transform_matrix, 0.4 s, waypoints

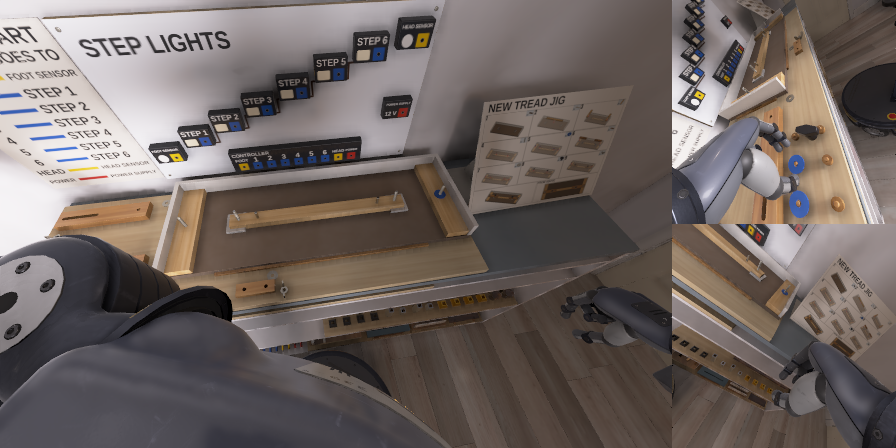R 397 -313 993, 0 0 -100, 84 55 0, 8, tips 15 30 125, 15 63 126, 6 43 74, -10 40 66, -21 39 59. L 4 658 935, 1 0 -100, -82 57 0, 42, tips 15 -18 124, 24 -75 126, 6 -76 125, -10 -41 65, -21 -40 59. Base. Head 26 56. Camera 114 32 1468, 50 25 -83, 44 -90 0
right matrix: -0.547 0.837 0.001 0.397 0.837 0.547 0.000 -0.313 -0.001 0.001 -1.000 0.993; gripper: 0.008; thumb: 0.015 0.030 0.125; index: 0.015 0.063 0.126; middle: 0.006 0.043 0.074; ring: -0.010 0.040 0.066; little: -0.021 0.039 0.059
left matrix: -0.573 -0.819 0.005 0.004 -0.819 0.573 0.001 0.658 -0.004 -0.004 -1.000 0.935; gripper: 0.042; thumb: 0.015 -0.018 0.124; index: 0.024 -0.075 0.126; middle: 0.006 -0.076 0.125; ring: -0.010 -0.041 0.065; little: -0.021 -0.040 0.059
base: 0.000 0.000 0.000
head: 0.455 0.977

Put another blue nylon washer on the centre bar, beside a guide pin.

right matrix: -0.545 0.838 0.002 0.397 0.838 0.545 -0.001 -0.313 -0.001 0.001 -1.000 0.993; index: 0.015 0.064 0.126; ring: -0.010 0.040 0.065; little: -0.021 0.040 0.059
left matrix: -0.572 -0.820 0.002 0.005 -0.820 0.572 0.003 0.660 -0.004 0.000 -1.000 0.911; little: -0.022 -0.040 0.058
head: 0.452 0.978
